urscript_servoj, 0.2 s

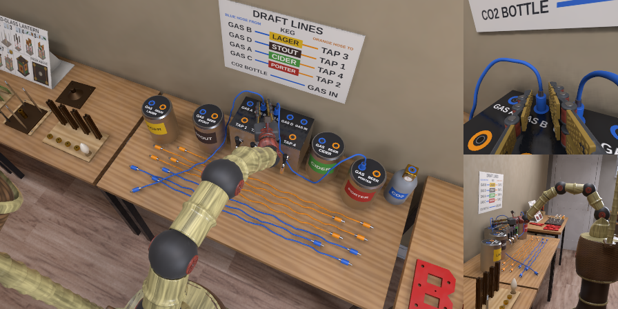R joints 6 35 45 61 137 49 25, 925 53 1010, 89 42 -18, 43 -90 1, 28. Torso joints 253. Base. Camera -8 -294 2242, 46 26 -85, 41 -91 -6
servoj([0.1014, 0.6157, 0.7912, 1.0658, 2.3969, 0.8537, 0.4291])
rq_move(201)
set_torso([0.253])
set_base([0.000, 0.000, 0.0000])

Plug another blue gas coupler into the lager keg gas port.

servoj([0.1019, 0.6152, 0.7907, 1.0662, 2.3956, 0.8534, 0.4303])
